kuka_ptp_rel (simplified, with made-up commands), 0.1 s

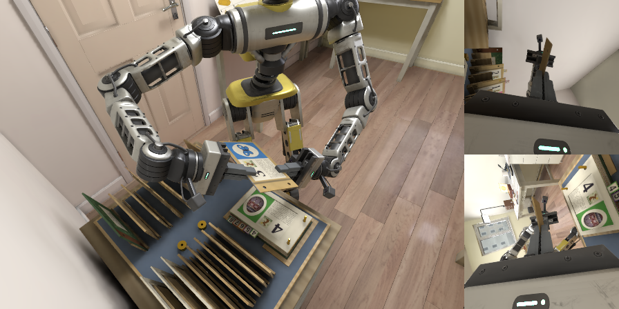R joints 65 67 -69 86 -37 70 0, 466 -234 219, 6 89 -45, 10 -46 -88, 2. L joints 36 9 -68 69 7 45 -57, 446 -147 172, 20 -86 47, -10 46 88, 1. Torso joints 387. Base. Camera 804 -340 642, -69 14 -71, 28 96 -7

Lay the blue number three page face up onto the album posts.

R: GRIP(14.8)
L: GRIP(0.4)
